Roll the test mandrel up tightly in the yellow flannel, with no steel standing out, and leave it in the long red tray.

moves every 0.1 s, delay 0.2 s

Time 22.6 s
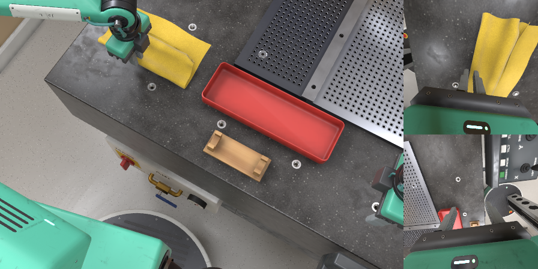C571 R580687284500600500456500410070e598672202 L460728380500600500550500586012e369657370

L512499522
L512499521
L510502519
L508502514
L503495506
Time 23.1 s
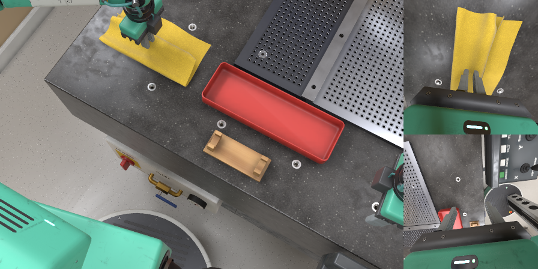C571 R580686283500600500456500410070e598672202 L468727393500600500550500586012e378658371

L496489495
L485489476
L478496465
L484507476
L496513494
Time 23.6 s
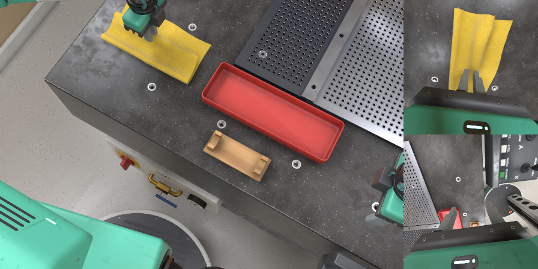C571 R580687283500600500456500410070e598672202 L464724387500600500550500586012e373657370

L504510507
L507502513e511500501
L509500517
L511500521
L512501523
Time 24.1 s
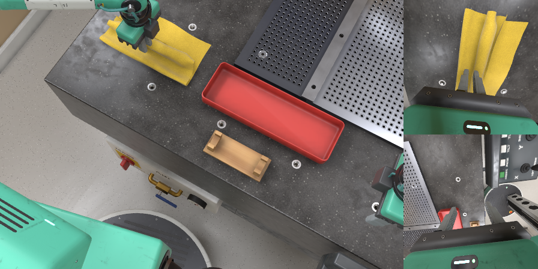C571 R580687283500600500456500410070e598672202 L465727388500600500550500586012e375658370

L513501522
L513500522
L512502522
L510503519
L507501513
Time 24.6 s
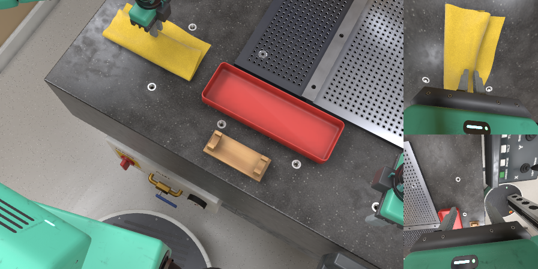C571 R580686283500600500456500410070e598672202 L472727400500600500550500586012e385660371

L502493506
L496486495
L486488477
L479495465
L483499474
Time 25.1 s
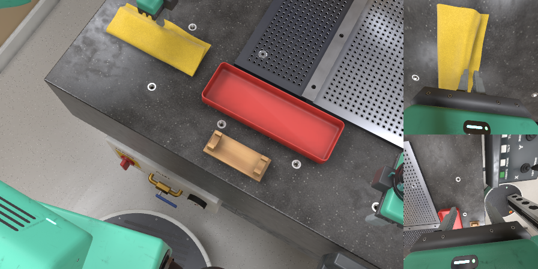C571 R580687284500600500456500410070e598672202 L474725403500600500550500586012e384658371

hold
hold
L500500499
hold
hold
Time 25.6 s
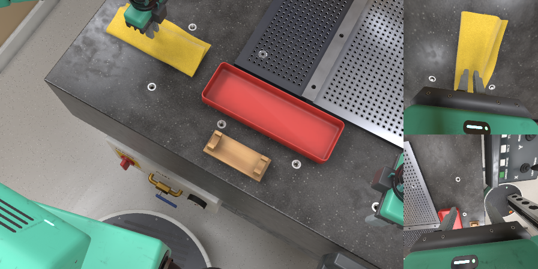C571 R580687284500600500456500410070e598672202 L469724395500600500550500586012e379658371

R497499499 L497499499
R497499499
hold
hold
hold
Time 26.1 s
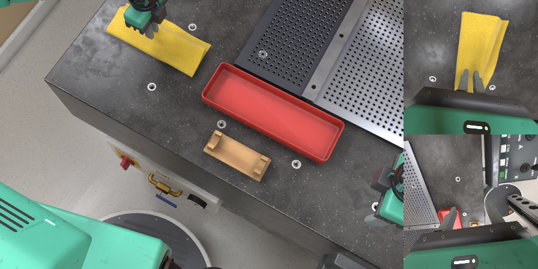C571 R580687283500600500456500410070e598672202 L469724395500600500550500586012e379658371

L507499513
L515499526
L515500526500500501500
L510501517
L504503508
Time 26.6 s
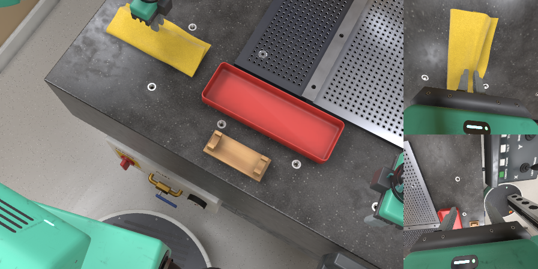C571 R580687283500600500456500410070e598672202 L473724402500600500550501587012e386659371

L500505502e505502500
L498506500e502501500
L498506499
L496504493
L492501487
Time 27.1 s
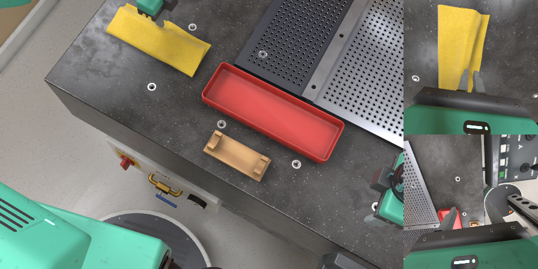C571 R580686283500600500456500410070e598672202 L474727405499600500550500586012e388660371

L488500480
L485501478
L485501476
L485501477
L487501480
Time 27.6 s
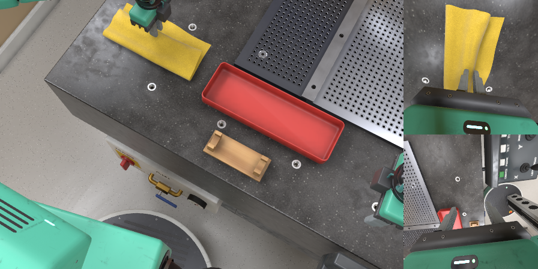C571 R580686283500600500456500410070e598672202 L469727396500600500550500586012e380659371

L489501484
L492501489
L495501493
hold
hold
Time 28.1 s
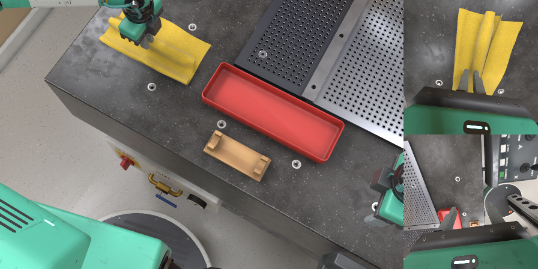C571 R580686283500600500456500410070e598672202 L465727388500600500550500586012e375658370

hold
L499495499
L499490500500500500538
L501489503
L503492507
L504496507
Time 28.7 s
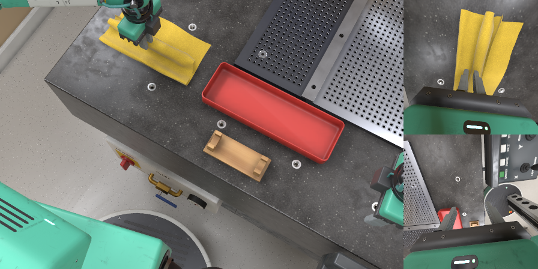C571 R580687283500600500456500410070e598672202 L465725389499600500550500586022e375657370

L503500505
L501506502
L499511500
L498514499
L498515499
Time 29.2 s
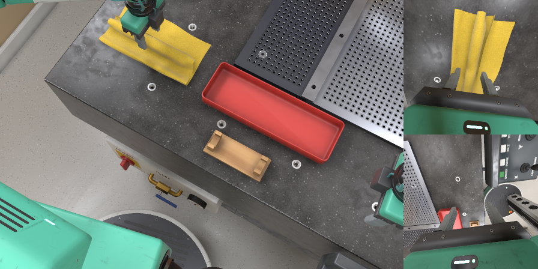C571 R580687283500600500456500410070e598672202 L467726391499600500550500587050e377658371

L499513499e504506501
L499509500e502501500
L499504500e502501500
hold
L499499499
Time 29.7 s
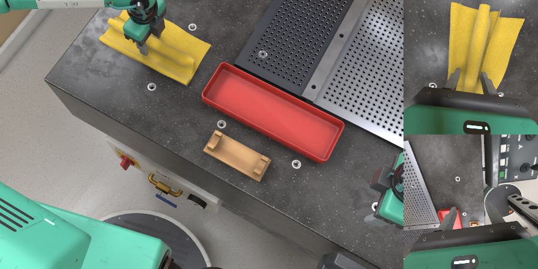C571 R580687283500600500456500410070e598672202 L467732391500600500550500587050e377660371

L499499499500500500490
L499499499500500500490
L499499499500500500460
hold
hold
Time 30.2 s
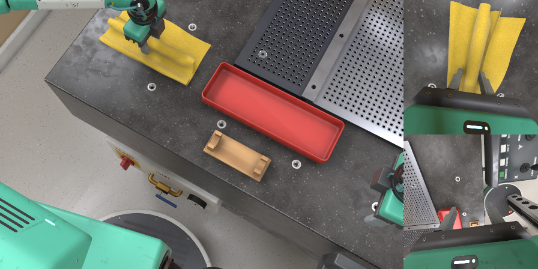C571 R580686283500600500456500410070e598672202 L467732391499600500550500587030e377660371

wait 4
L498495498500501499500
L497490497
L496482495
L495475492
L493470488
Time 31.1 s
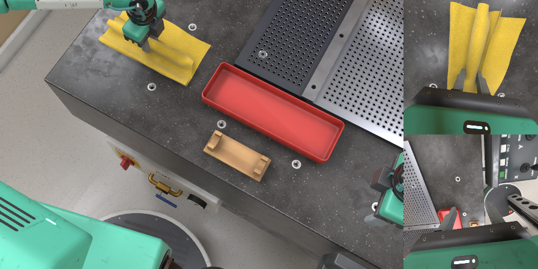C571 R580687284500600500456500410070e598672202 L466731391500600500551500586026e376659371

L491471484
L488477481
L486487478
L485498477
L485508477
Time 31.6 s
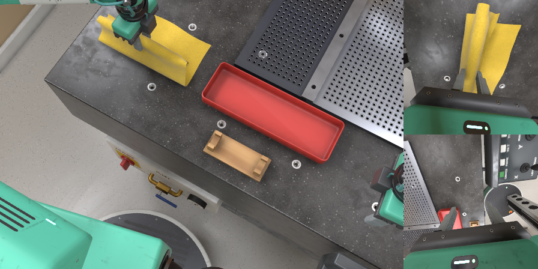C571 R580687283500600500456500410070e598672202 L462720383500600500551500586026e369653369

L486515478499500500500
L487516479e489505499
L489515482e491504499
L491513486
L494510489
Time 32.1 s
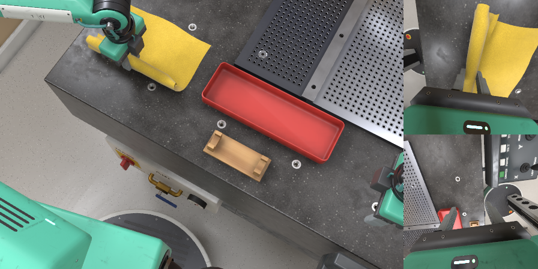C571 R580687284500600500456500410070e598672202 L455727372500600500551500586026e363656368

L496507493
L497504496
L497502497
L498499498
hold
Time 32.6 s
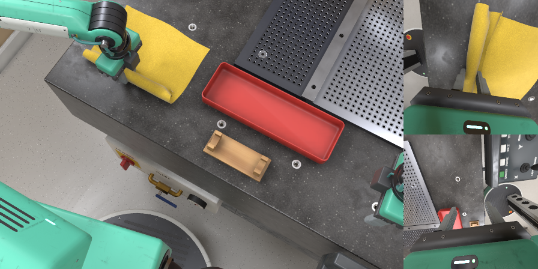C571 R580687283500600500456500410070e598672202 L453732368500600500551500586026e362658368

hold
hold
L499497500
hold
hold
L500497499
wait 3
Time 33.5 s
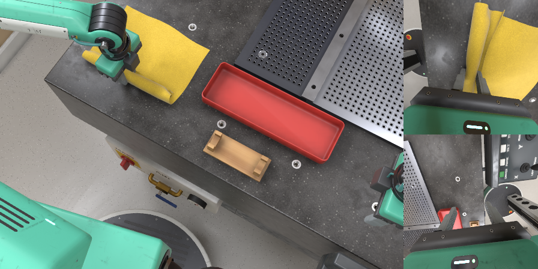C571 R580687283500600500456500410070e598672202 L453732368500600500551500586026e362658368

L498498499
L498501499501500500514
L499501500
L499501500
hold
L499499499
L499493499
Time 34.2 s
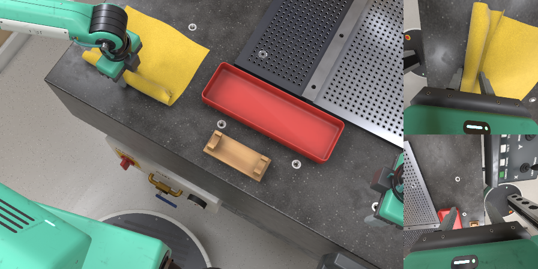C571 R580687283500600500456500410070e598672202 L454733369500600500551500586040e362658368

L499486499
L498481498
L497481497500500499473
L495487495
L494493493
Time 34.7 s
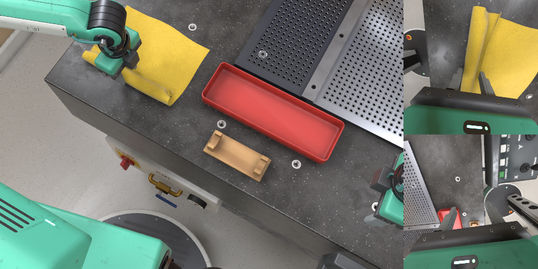C571 R580687283500600500456500410070e598672202 L453727368500600500551499586040e361655368

L495498493
L497501494
hold
L498500498
hold
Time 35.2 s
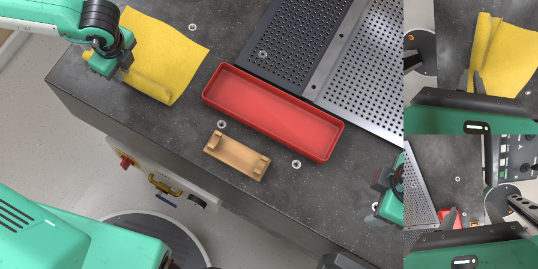C571 R580687283500600500456500410070e598672202 L452725365501600501551499586013e359655367

hold
L499502499500500501500
L499505499499499501500
L499507499
L499506500
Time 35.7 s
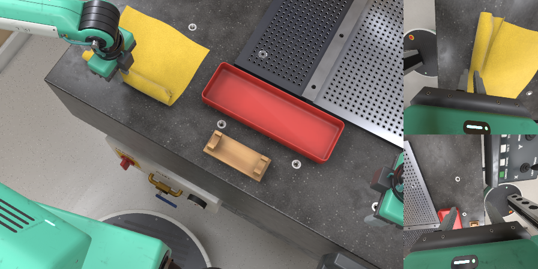C571 R580686283500600500456500410070e598672202 L451726365500600500551500586013e360655367

L501503502
L502503506
L505503510e509500502
L507503513
L508503516
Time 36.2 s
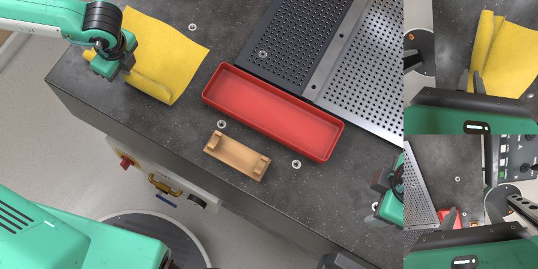C571 R580687283500600500456500410070e598672202 L453727367500600500550500587013e361656368

L509503517
L509501516500500500497
L508503514
L506504512
L504504509
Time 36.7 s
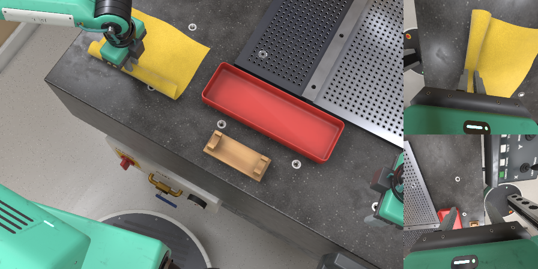C571 R580687283500600500456500410070e598672202 L457727375500600499550501587012e366656369

L502504505
hold
L499504499501500500503
L498504499501500500503
hold
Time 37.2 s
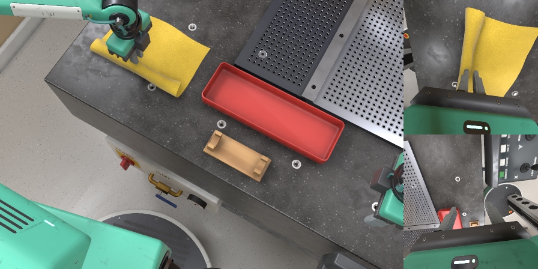C571 R580687283500600500456500410070e598672202 L459727378500600499550501587012e368657369

hold
L499497499
L497491497
L491491486
L485497476
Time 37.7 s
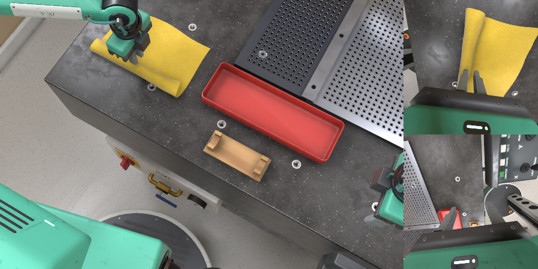C571 R580687284500600500456500410070e598672202 L459726378499600500550501587014e368656369

L487505480
L494510492e497502500
L501508503
L506503510
L509500516
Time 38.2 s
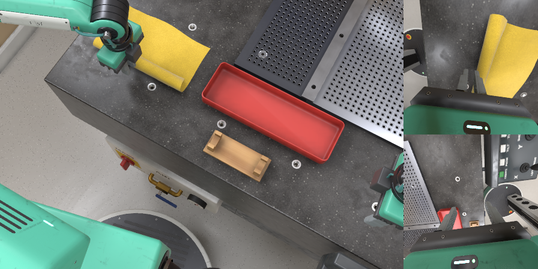C571 R580686283500600500456500410070e598672202 L455728372499600500550500587014e364656369

L511499521
L513501523
L513503523
L510503519
L507502514
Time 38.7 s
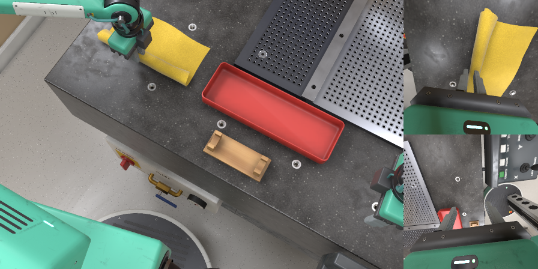C571 R580687283500600500456500410070e598672202 L462727383500600500550500587014e371657370

L503496507500501500497
L499490499500500500508
L491491486
L485496477
L488505481
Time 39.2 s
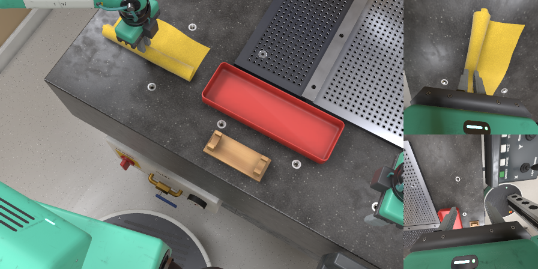C571 R580687284500600500456500410070e598672202 L463725384499600500550501587012e372656370

L495510492e498502500
L501509503
L505503510
L509499516
L512500521
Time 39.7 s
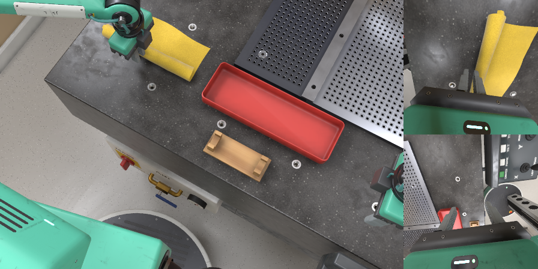C571 R580687283500600500456500410070e598672202 L461728381499600500550501587012e370657370

L513502524
L513503523
L510503518
R498499500 L507502513
L503496507
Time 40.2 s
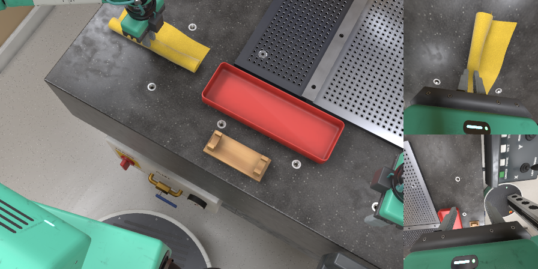C571 R580687283500600500456500410070e598672202 L468727392499600500550501587013e378658371

L499492500
L491492487
L485496477
L488504481
L495510492
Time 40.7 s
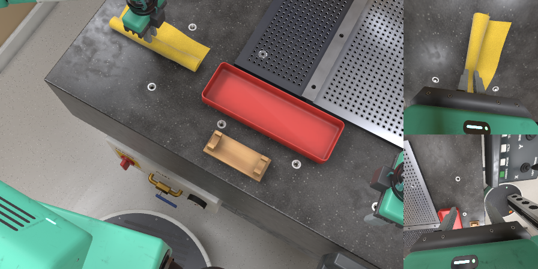C571 R580687284500600500456500410070e598672202 L466725390499600500550500587012e375657370

L501509503
L505503510
L509502516
L512502521e519502501
L513503523
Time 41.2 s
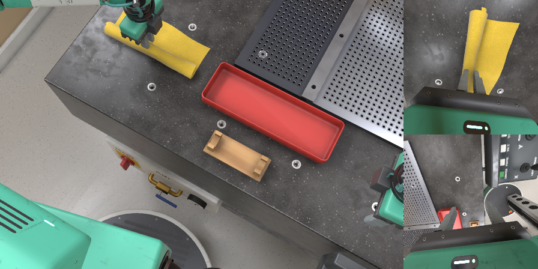C571 R580687283500600500456500410070e598672202 L467727391499600500550501587012e377659371

L513502523
L510501519
L507498514
L503498507
hold
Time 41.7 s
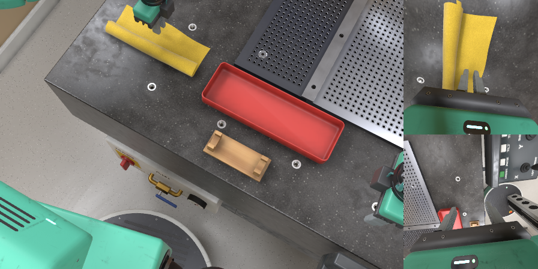C571 R580687284500600500456500410070e598672202 L473728402499600499550501587012e386660371

hold
hold
hold
L497493496501501499500
L494487491
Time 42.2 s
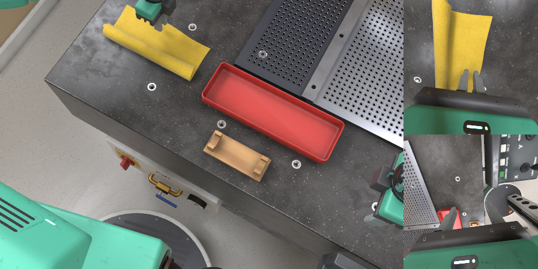C571 R580687284500600500456500410070e598672202 L473728403499600500550501587012e386660371

L486487477
L478493464
L474498458
L474501458
L482505470e482499498
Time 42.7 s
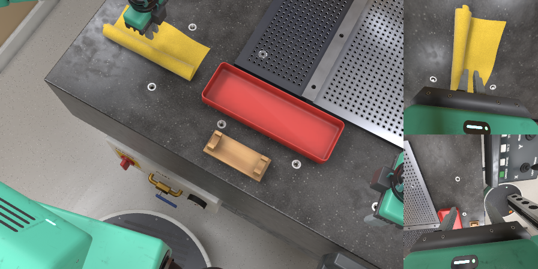C571 R580687283500600500456500410070e598672202 L466724390500600501551499586012e375656370

L490508483499500500500e491500499
L496509494
L499509499
L502505506
L506501512
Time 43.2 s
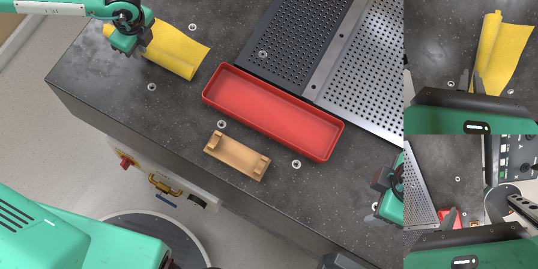C571 R580687284500600500456500410070e598672202 L461728381500600500551499586012e369657370

L510502518
L512502522
L512503523
L512503522
L512502522
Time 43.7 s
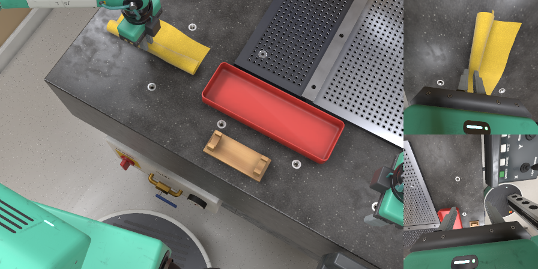C571 R580687284500600500456500410070e598672202 L466727391500600500551500586012e376658371

L513504523
L512505521
L510505518
L505497509
L498488498
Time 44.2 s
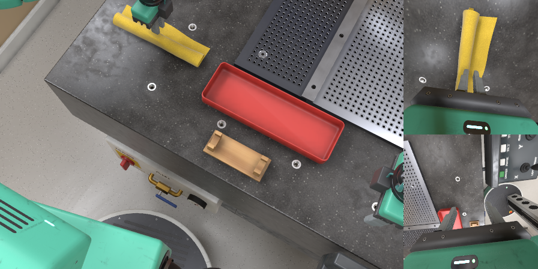C571 R580687284500600500456500410070e598672202 L473728402500600500551500586012e385660371

L487487479
L479494466
L483499473
L492500490
hold
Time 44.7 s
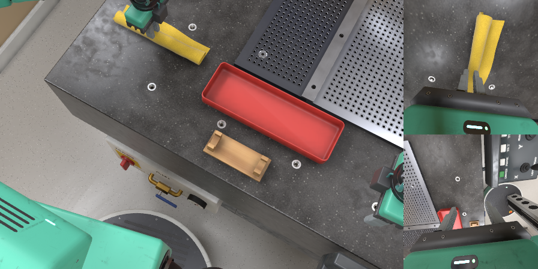C571 R579686283500600500456500410070e598672202 L468724393501600501551499586012e377657371

hold
L499499499
hold
L498503498e502499500
L498511497
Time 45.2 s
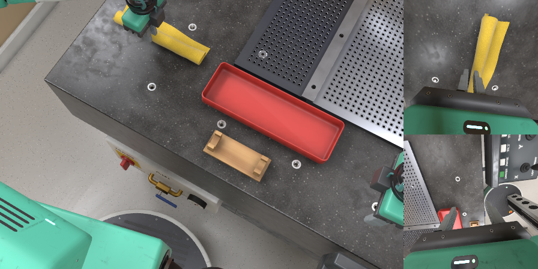C571 R580687283500600500456500410070e598672202 L468725393500600500551500586012e377657371

L500512501
L505505509
L509500517
L511502520
L511502520
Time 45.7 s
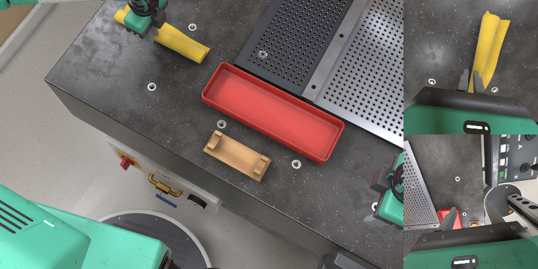C571 R580686283500600500456500410070e598672202 L469727396500600500551499586012e380658371

L510503519
L511503519
L511502519
L509503517
L506503512
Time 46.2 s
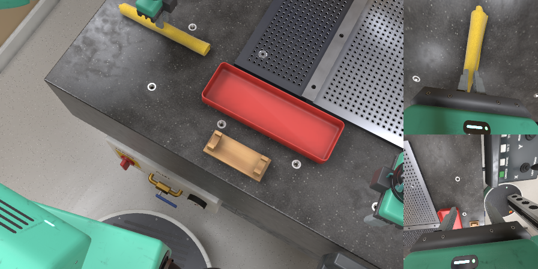C571 R580687283500600500456500410070e598672202 L475727406500600500551500586012e389660371

L503499506
L501493502
L497489497500500500540
L493488490
L492492488
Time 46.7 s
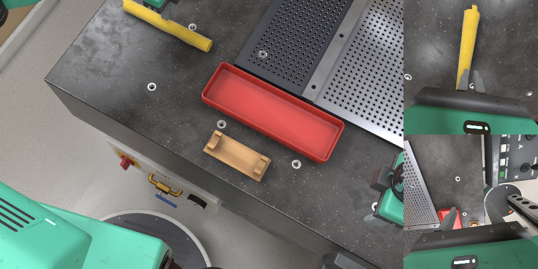C571 R580687284500600500456500410070e598672202 L477725409500600500551500586018e392660371

hold
L498498498
hold
L499499499
hold
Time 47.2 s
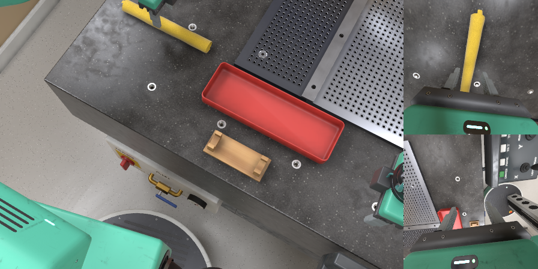C571 R580687284500600500456500410070e598672202 L476723406500600500551500586052e389659371

hold
hold
L498507497
L497515496
L496519496
L497517498
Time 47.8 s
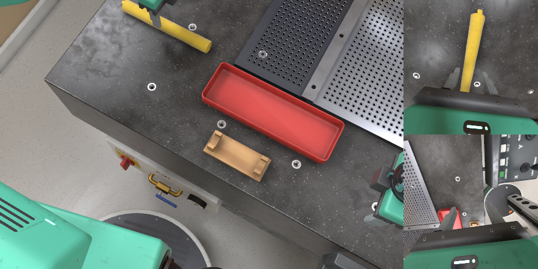C571 R580687283500600500456500410070e598672202 L475725406500600500551500586052e389660371

L499514499
L500509499
L499504499
hold
hold
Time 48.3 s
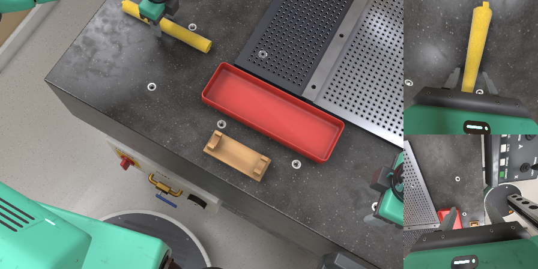C571 R580687284500600500456500410070e598672202 L475733405500600500551500586052e389663371

L499499499501500500460
L499499499501500500460
L499499499500500500460
L499499500500500500490
L499499500500500500490
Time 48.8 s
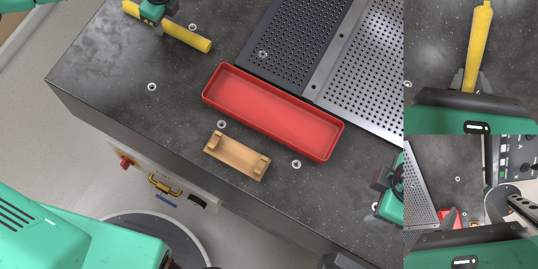C571 R580687283500600500456500410070e598672202 L475733405500600500551500586028e389663371

L499499500500500499490
hold
hold
hold
hold
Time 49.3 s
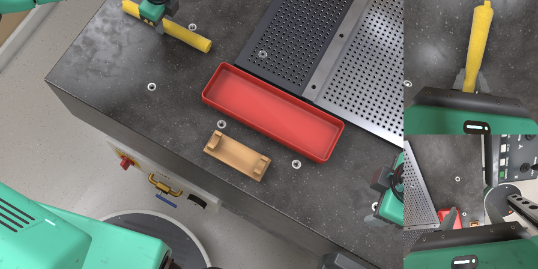C571 R580687283500600500456500410070e598672202 L475733405500600500551500586028e388664371

L499487499
L500473499
L505459495e506478498
L511453488
L524463476501499500500
L535479467
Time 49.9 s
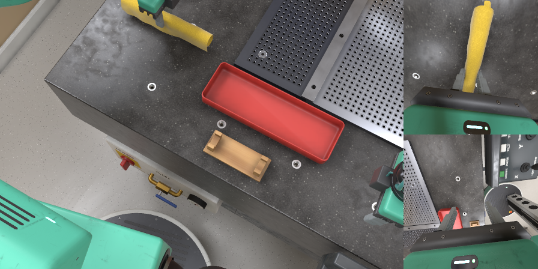C571 R580687284500600500456500410070e598672202 L477720403500600500551500586028e390656371

L542493462
L544497461
L543498460
L542497461
L542497461500499500500
